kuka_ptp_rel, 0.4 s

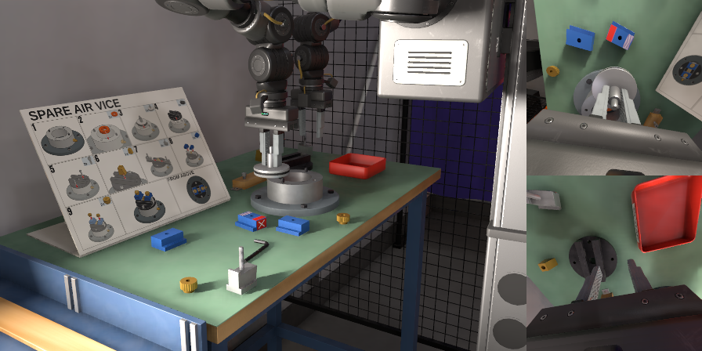R joints 97 43 -119 111 -66 -4 75, 468 -313 110, 0 0 -100, -99 15 0, 47. L joints 94 7 -110 117 -71 -5 -77, 397 65 124, 0 0 -100, 99 -11 0, 19. Torso joints 836. Base. Camera -156 1120 427, 46 -84 -27, -88 -47 -2

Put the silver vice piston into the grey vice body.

R: PTP_REL {A1 -0.09, A2 -0.10, A3 0.01, A4 -0.04, A5 0.01, A6 -0.05, A7 0.06}
L: PTP_REL {A1 -1.71, A2 -11.04, A3 1.48, A4 -9.85, A5 -0.90, A6 2.09, A7 1.90}
L: GRIP(0.0)
